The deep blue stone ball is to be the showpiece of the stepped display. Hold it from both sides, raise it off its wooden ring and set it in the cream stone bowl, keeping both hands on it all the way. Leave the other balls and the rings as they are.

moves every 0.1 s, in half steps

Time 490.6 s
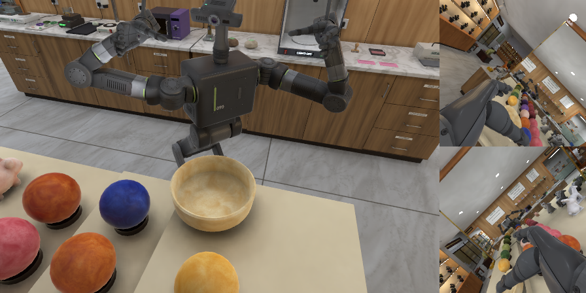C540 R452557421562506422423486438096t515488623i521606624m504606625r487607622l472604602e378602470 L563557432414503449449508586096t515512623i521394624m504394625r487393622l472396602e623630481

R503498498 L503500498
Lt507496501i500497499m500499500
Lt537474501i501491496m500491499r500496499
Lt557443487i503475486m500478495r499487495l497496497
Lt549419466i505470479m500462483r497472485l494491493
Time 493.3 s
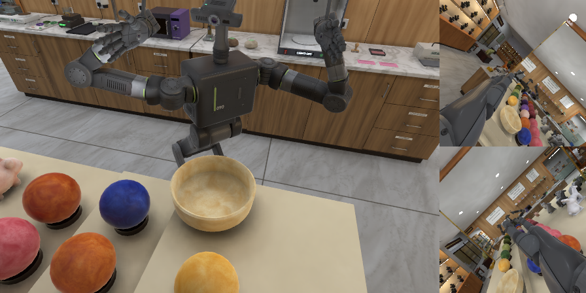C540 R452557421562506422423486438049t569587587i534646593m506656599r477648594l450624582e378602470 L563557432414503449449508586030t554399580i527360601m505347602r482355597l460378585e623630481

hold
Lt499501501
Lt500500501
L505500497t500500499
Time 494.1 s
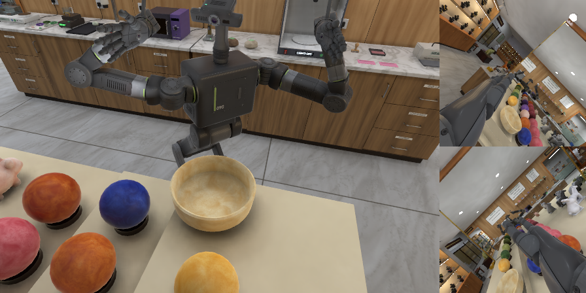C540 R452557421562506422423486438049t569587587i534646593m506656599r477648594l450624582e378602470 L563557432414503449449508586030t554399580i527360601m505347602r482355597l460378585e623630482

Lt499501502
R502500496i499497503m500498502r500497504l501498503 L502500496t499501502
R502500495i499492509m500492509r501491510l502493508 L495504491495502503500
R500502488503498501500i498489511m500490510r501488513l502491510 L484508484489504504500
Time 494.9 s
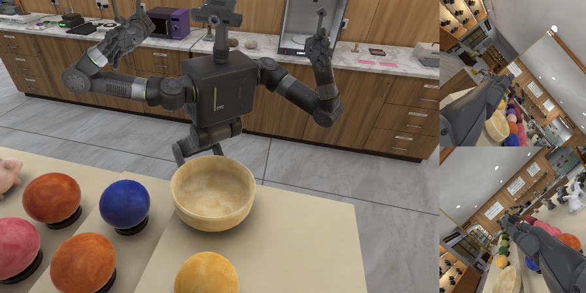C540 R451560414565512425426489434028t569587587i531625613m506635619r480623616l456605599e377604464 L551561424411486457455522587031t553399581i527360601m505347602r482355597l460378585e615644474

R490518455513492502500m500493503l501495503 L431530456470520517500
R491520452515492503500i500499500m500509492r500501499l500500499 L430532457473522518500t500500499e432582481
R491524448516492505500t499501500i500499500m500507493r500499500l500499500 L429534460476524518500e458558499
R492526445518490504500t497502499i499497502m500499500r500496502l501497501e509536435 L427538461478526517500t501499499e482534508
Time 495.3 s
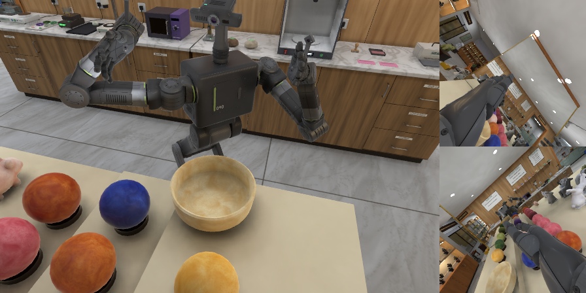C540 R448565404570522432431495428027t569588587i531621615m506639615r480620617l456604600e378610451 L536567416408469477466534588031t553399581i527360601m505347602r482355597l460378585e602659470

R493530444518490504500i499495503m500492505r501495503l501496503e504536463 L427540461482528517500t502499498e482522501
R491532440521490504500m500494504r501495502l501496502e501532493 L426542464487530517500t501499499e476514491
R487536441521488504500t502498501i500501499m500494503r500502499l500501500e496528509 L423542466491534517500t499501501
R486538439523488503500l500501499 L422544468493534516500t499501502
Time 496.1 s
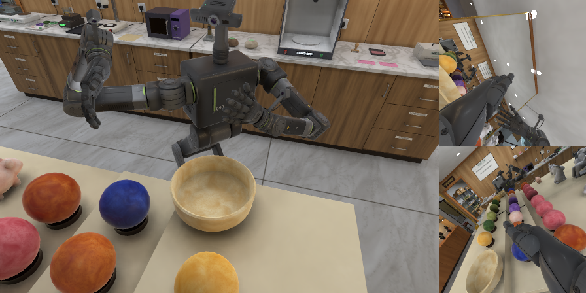C540 R443582380579543455445516418021t568588587i530619616m506628623r481619617l457601601e378619449 L504584404417449522502537593031t553399580i527360601m505347602r482355597l460378585e599651462

R491544440522488506500 L436546477513534511500
R491544443521488504500 L440544479516532512500t501499499
R490540446521488504500 L443542481518530511500t501499498
R491540448521490504500 L446542482520530511500t501499499e448488470
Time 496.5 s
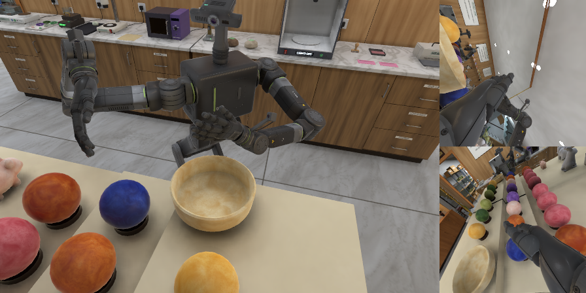C540 R440591369581551470452527417021t568588587i530619616m506628623r481619617l457601601e378618446 L491593400428439533521527594030t554398579i527360601m505347602r482355597l460378585e591645455

R493540451518490504500 L451540482523528512500t500500501e452482472
R495538455518490504500 L453540483525526511500e454486476
R496536456516490505500 L459538484527524510500t498501502e455500482
R498536460515492503500 L462536485529522511500t498501502e454512487
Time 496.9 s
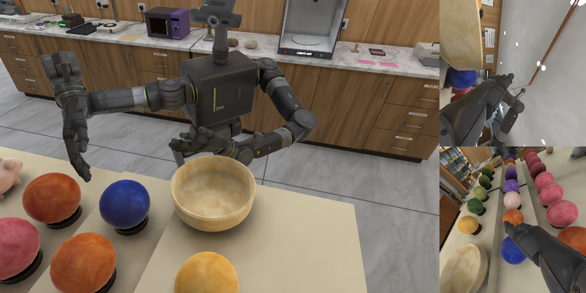C540 R439600359581556483457537417021t568588587i530619616m506628623r481619617l457601601e381617439 L482601396440428534537512592031t553399581i527360601m505347602r482355597l460378585e581643450

R497536463515492503500 L466536485530520513500t500501500
R496534465515492503500 L471534485530518513500t502499498
R498532469513492502500 L475534484532516512500
R501530469511494503500 L478532485535514512500
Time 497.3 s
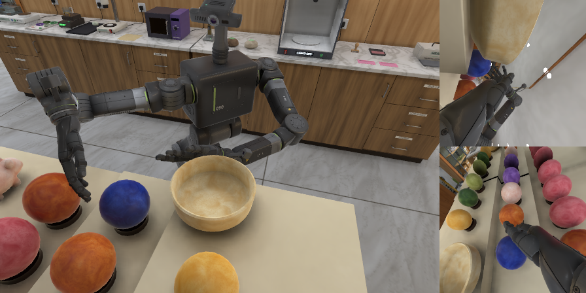C540 R438607352581558494462545419021t568588587i530619616m506628623r481619617l457601601e383617433 L476608392451416523548496588031t555399579i527359601m505347602r482355597l460378585e574647449

R501528474511494503500 L480530486535512512500t499500501
R502526476511494503500 L485528486534510511500
R502524478508496502500 L488526484534508511500
R503524480505496502500 L490526483535506510500t499501502
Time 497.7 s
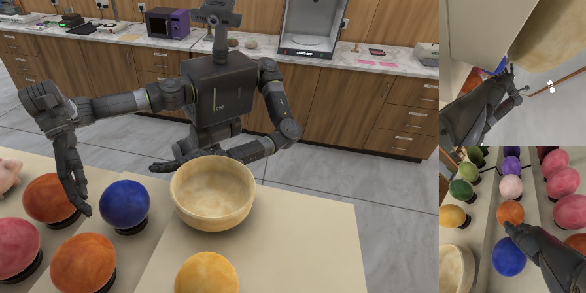C540 R438613347580560501464550421021t568588587i530619616m506628623r481619617l457601601e386618428 L473614388459409504555479581031t554399580i527359601m505347602r482355597l460378585e570654451

R505522484503498501500 L496522481538502506500t499501501e488532511
R505522485 L501522481539498503500e495526512
R506518490 L505518481533496502500e499514507
R506512494 L503514485528498500500t501499498e500502500
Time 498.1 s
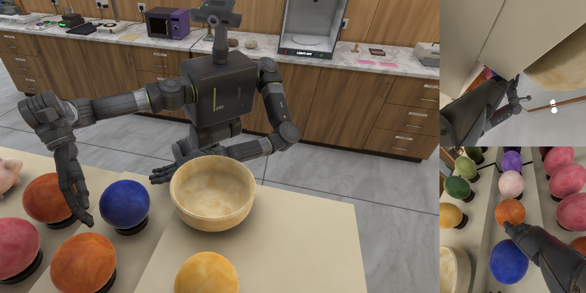C540 R439618344580560502465550421021t568588587i530619616m506628623r481619617l457601601e387618427 L473619383462410481555461574032t553400581i527359601m505347602r482355597l460378585e569659453

R503508498 L503508489521498500500t502498497e501494497
R503504498 L502504495512498500500e502490495
L502500499505500502500
Lt499501501
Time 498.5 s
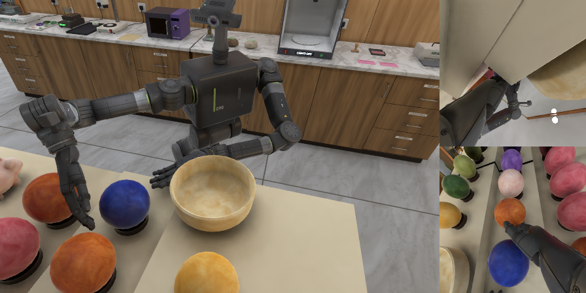C540 R439619344580560502464550421021t568588587i530619616m506628623r481619617l457601601e387619427 L473620381462411474554455571030t555398578i527359601m505347602r482355597l460378585e570658452

hold
Lt500500501
Lt501499499
Lt500500499
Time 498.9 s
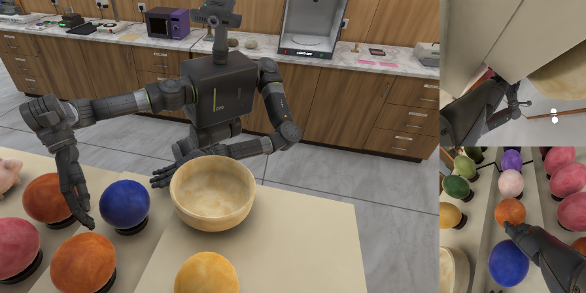C540 R439619344580560502464550421021t568588587i530619616m506628623r481619617l457601601e387619427 L473620381462411474555455571030t554398579i527359600m505347602r482355597l460378585e570658452

Lt499501502
R502496503 L502498503t500501502
Lt500500501
L502496503t499500500
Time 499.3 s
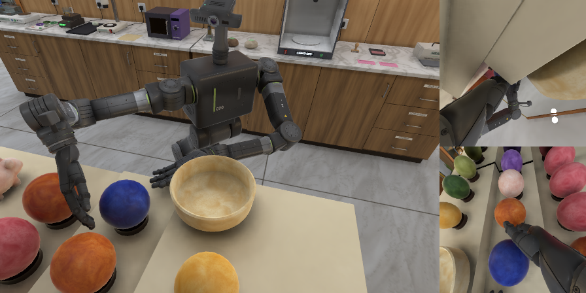C540 R439619344580560502464550421021t568588587i530619616m506628623r481619617l457601601e387618427 L473620381462411474555455571031t554399580i527359600m505347602r482355597l460378585e570658452

R504496502 Lt498501502
Lt499501502
Lt500499499
Lt501499498
Lt500500499
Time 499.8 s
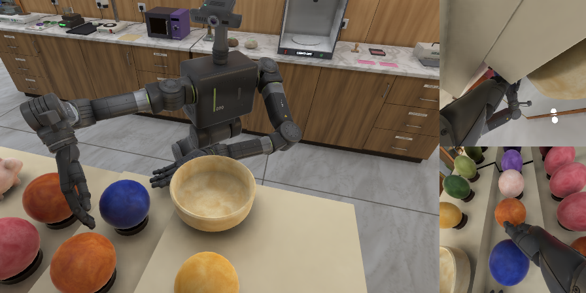C540 R439619344580560502464550421021t568588587i530619616m506628623r481619617l457601601e387618427 L473620381462411474555455571031t553399581i527359600m505347602r482355597l460378585e570658452

R501498502 Lt500501501
Lt501500500
Lt502499498
Lt501499499
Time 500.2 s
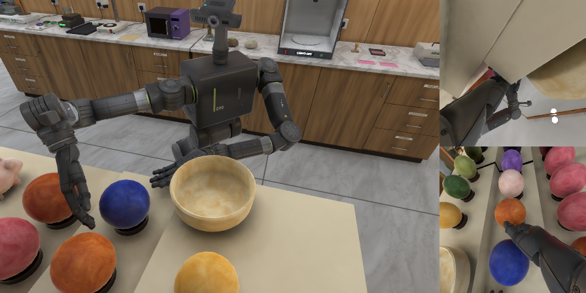C540 R439619344580560502464550421021t568588587i530619616m506628623r481619617l457601601e387618427 L473620381462411474555455571031t554399580i527359600m505347602r482355597l460378585e570658452

Lt499500501
hold
Lt498501502
Lt499501502
Lt500501501
Lt501500499
Lt500500499
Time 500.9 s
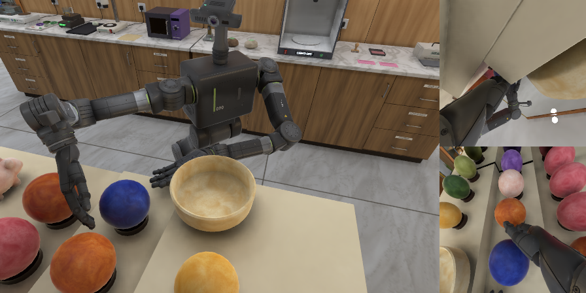C540 R439619344580560502464550421021t568588587i530619616m506628623r481619617l457601601e387618427 L473620381462411474555455571032t553400582i527359600m505347602r482355597l460378585e570658452

R503498501502500499500 L501498502499498498500t501499499
R503504501506496494500 L500500500498498497500t501499498
R503510498510494490500 L496500498496496493500
R507516496515490482500 L489502493494494490500t499500501
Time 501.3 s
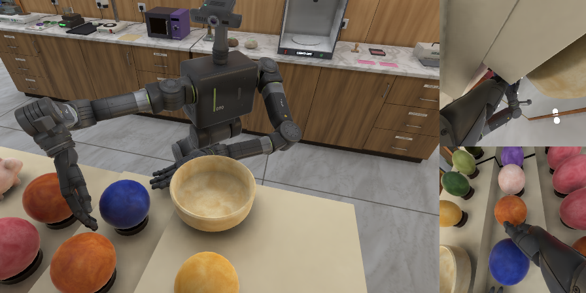C540 R439620344583555507469556423021t568588587i530619616m506628623r481619617l457601601e387619426 L472620381460412474551455573031t554399580i527359600m505347602r482355597l460378585e570658452

R512518493521486476500 L482504489493492488500t499500500
R517520490523486476500 L481506488493492488500
R520520491521486476500 L483504487493494488500t500501501
R520514495514490485500 L489502493495496491500
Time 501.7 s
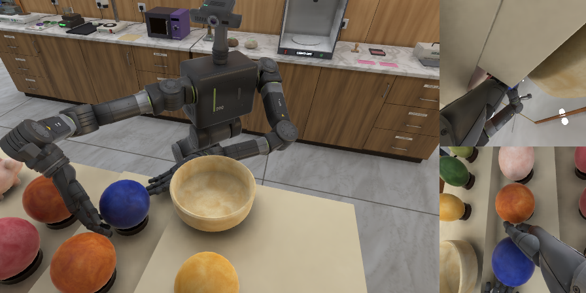C540 R443624342589538523488571431021t568588587i530619616m506628623r481619617l457601601e390620421 L468622378453415477544455578032t553399581i527359600m505347602r482355597l460378585e566656451

R514508501 L496500498t501499499
R509502504501500497500 L501498502499498498500
hold
Lt499501501
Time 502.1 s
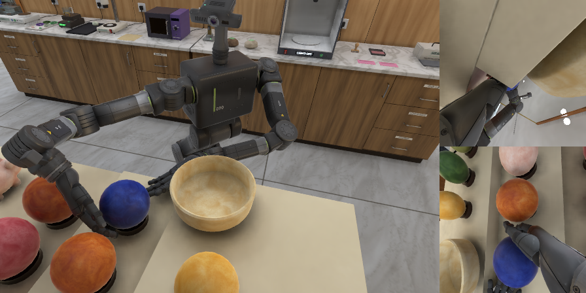C540 R444625342590536524490572432021t568588587i530619616m506628623r481619617l457601601e391621420 L468622378452415477542455578031t554398579i527358600m505347602r482355597l460378585e565656450

L501498502t500501501
Lt501500500
R501496502500496500500 L498498497501500497500t501499498
R503496501500488500500 L494500490499498494500t500499499
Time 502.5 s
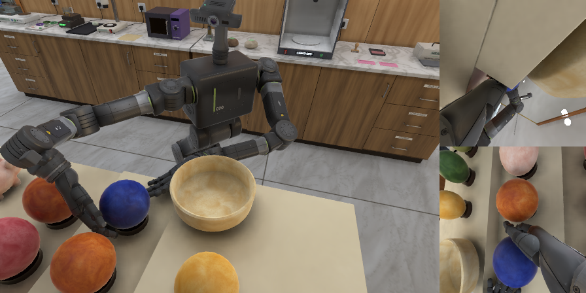C540 R444625343590536526491572431021t568588587i530619616m506628623r481619617l457601601e391621420 L467622377451416476542454578031t555399579i527358599m505347602r482355597l460378585e565655450

R505496502500486500500 L490498487498496492500t499500501
R507496505 L492496493e484486493
R509496508502496499500 L495490498t499501502
R513494511502496499500 L493486504498500501500t499501502
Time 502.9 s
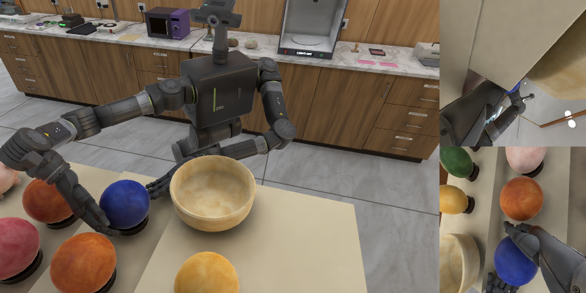C540 R445625343588536532495573431021t568588587i530619616m506628623r480621616l457602601e393621417 L466622375449417476539453579032t553399581i527358599m505346601r482355597l460378585e563653449

R516492512502496499500 L490480506497502502500m500500501
R517488513501496497500l500499501 L490476506
R519488512502496495500 L487472505493502504500
R521486516l500496502 L485468506491502505500
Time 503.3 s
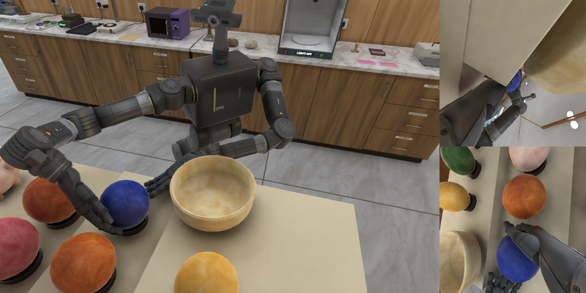C540 R446624344587536533496573431022t568588587i530619616m506631621r479628612l455607598e393621417 L464620375447419475538452579035t553400582i527358599m506342596r482355597l460378585e563652449

R523482517502496495500r501492505 L485464506490504506500
R527480519501496493500r501492505l502494504 L486462508488504507500
R527476519 L491462508
R526470522r502489507 L496462505489502513500e473488492
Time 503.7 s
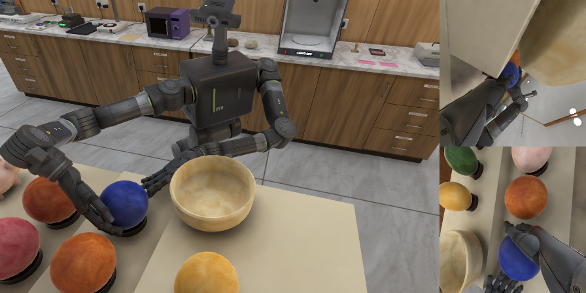C540 R447623344587536533497572430024t568588587i530620615m505634619r479632609l453611595e393621417 L462616376445420478538452579039t553400582i527358599m504334582r482355597l460378585e563650448

R524466521501498493500 L500462500491500517500t500500499e473486492
R523464519 L503462498495500519500e470484492
R520466519 L502462496495500519500t501499499e473480492
R519468517 L503466494495500519500t502499498e470480492
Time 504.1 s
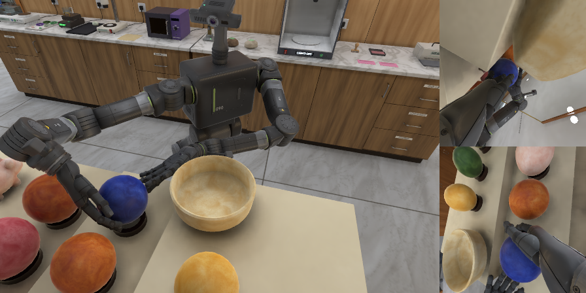C540 R447618345587537533497571429023t568588587i530619616m506632620r479631610l453613594e394621416 L462612377446418479542453578039t553399581i527358599m500332578r482355597l460378585e564646447

R519474517 L504474491e468486493
Lt499501501
L502482492t499501501
Lt500500499
